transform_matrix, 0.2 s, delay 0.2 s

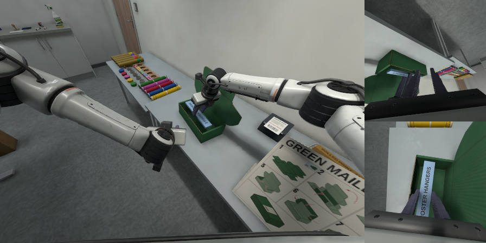R 650 -108 100, 31 14 -94, 41 -91 0, 39. L 497 31 152, 76 -8 -64, 12 99 1, 34. Base. Camera 149 -3 570, 68 -2 -74, -3 -100 0
right matrix: 0.858 0.411 0.307 0.650 0.386 -0.911 0.143 -0.108 0.339 -0.004 -0.941 0.100; gripper: 0.039
left matrix: -0.639 0.119 0.760 0.497 0.086 0.993 -0.083 0.031 -0.765 0.013 -0.644 0.152; gripper: 0.034
base: 0.000 0.000 0.000

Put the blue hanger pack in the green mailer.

right matrix: 0.857 0.412 0.310 0.651 0.386 -0.911 0.143 -0.106 0.341 -0.003 -0.940 0.033; gripper: 0.036
left matrix: -0.639 0.119 0.760 0.497 0.086 0.993 -0.082 0.031 -0.764 0.013 -0.645 0.152
